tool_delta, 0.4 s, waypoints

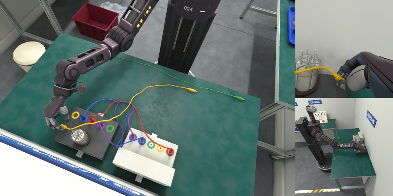R -273 619 184, 16 85 -50, -67 -28 -69, 7, tips 12 29 105, 21 48 106, 5 49 105, -9 35 47, -18 35 43. Base. Camera 713, 5 90 44, 100 -6 0

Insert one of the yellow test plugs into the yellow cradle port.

R511495465470532532493t504524490i496487495m500489495r501499501l500500500 B500500500
